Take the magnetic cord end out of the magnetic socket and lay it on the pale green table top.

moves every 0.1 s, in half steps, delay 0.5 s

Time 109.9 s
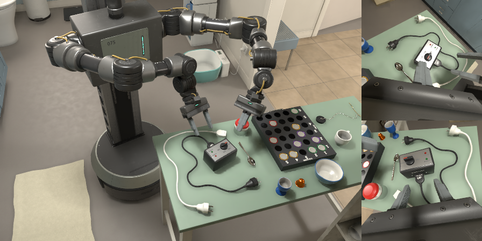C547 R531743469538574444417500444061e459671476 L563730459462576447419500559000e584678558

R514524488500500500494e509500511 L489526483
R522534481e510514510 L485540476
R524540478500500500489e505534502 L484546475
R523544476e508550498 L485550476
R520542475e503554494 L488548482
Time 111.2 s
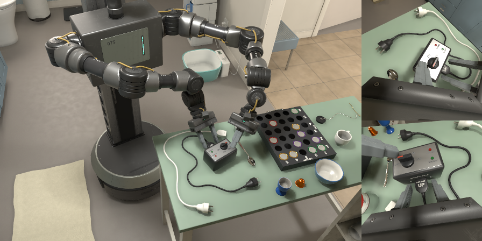C547 R539757461537574444417500444050e462684477 L558746451462576447419500559000e582686551

hold
hold
hold
hold
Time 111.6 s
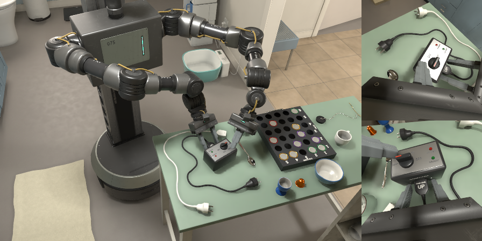C547 R540758461538574444417500444050e461685477 L558746451462575446419501559000e582687551

hold
hold
hold
hold
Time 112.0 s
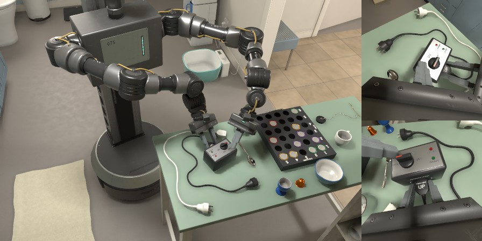C547 R540758461538574444417500444033e462685477 L558746451462575446419501559000e582687551

hold
R501500497
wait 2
R500500500
R497500504
R494500510
R489500517
R487502518
R487502518
R490502515
R493500513
R497502506
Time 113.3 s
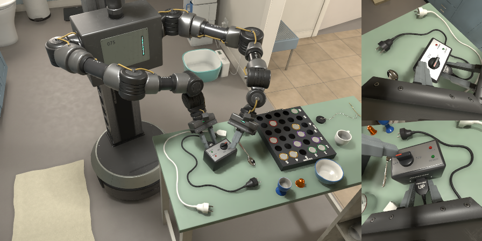C547 R539758463538574444417500444033e461685477 L558746451462575446419501559000e582687551

hold
R500502500
hold
hold
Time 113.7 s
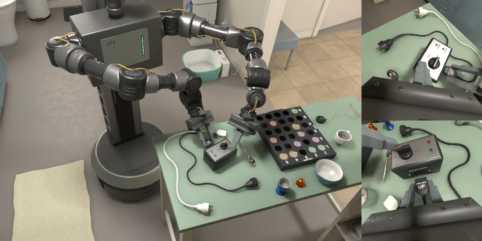C547 R536758466538574444417500444033e461685476 L558746451462575446419501559000e582687551

R500504509500494500500
R497508520500490500500
R497514527501484502500
R498520529501480502500
R498524522502482499500
R501524513502486499500
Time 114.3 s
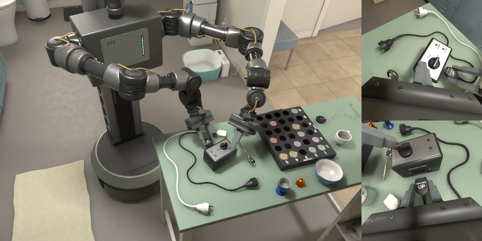C547 R536758467538574444417500444033e461685476 L558746451462575446419501559000e582687551

R501518506
R501512502500496500500
R502506499500498500500
R501502497
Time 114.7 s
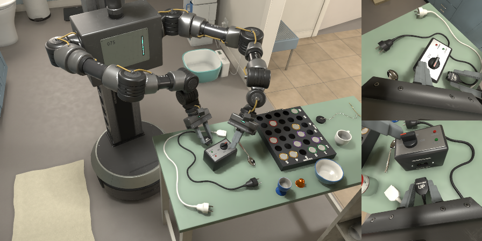C547 R535761472544574449424499435033e460687474 L558746451462575446419501559000e582687551

hold
hold
R501502497500500500517
hold
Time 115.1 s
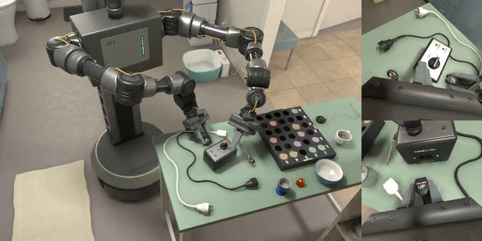C547 R535764474547574451428500431033e459688473 L558746451462575446419501559000e582687551

hold
hold
hold
hold
R500496500 L499506503503500501514
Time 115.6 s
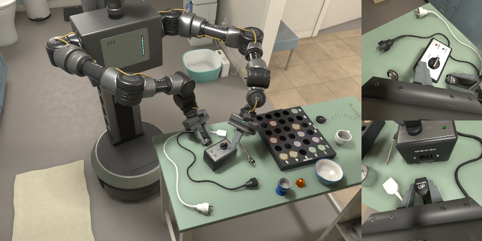C547 R535764474547574452428500431033e459688472 L558746451462575446419501559000e582687551

R500486500 L499494503503500501509
R497472504500500500518 L505472509503500501540
R493456508 L510446515502500499540
R486442517500500500540 L520428528502500499540
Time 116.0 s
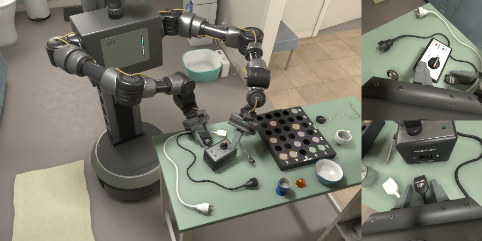C547 R535764473547574451428500431050e459688472 L558746451462575446419501559000e582687551

R479432523500500500535e497442504 L527426540500502500540
R471432530500500500535e502418515 L531434544500500500540
R468436534e503406526 L529448541500500500540
R470450533e500412530 L521468530500500500540
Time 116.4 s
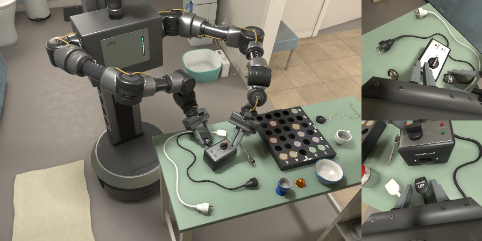C547 R535760474547574452428500431054e458686472 L559743452462576447419500559008e582686551

R473464526e500428530 L510486515500500500540
R482478517e499448523 L501498502501500502528
R490490508e500476512
hold
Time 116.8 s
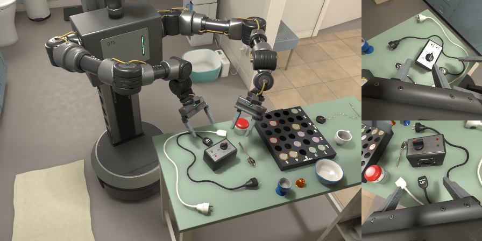C547 R531747478547574452428501430110e458675473 L564729460462576447419500558061e584678558

L500500500
hold
hold
hold
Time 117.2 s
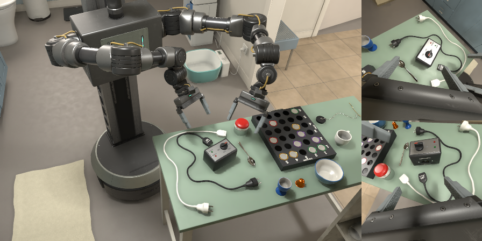C547 R526740483547574451428500430110e458660478 L566726462461576447419500558110e585676562

hold
R499500503
hold
hold
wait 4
